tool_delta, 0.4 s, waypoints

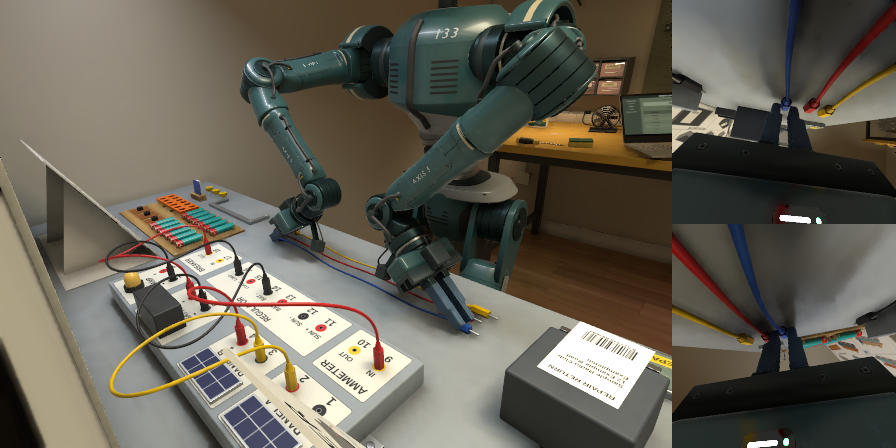R -168 381 858, -59 63 51, -66 -1 -75, 12. L 165 376 491, 45 63 -63, 82 0 57, 12. Base. Camera 397, -3 39 92, 100 7 0

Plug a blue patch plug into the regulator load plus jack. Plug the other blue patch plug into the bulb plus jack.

R443524463507505507488 L466482440494509494488
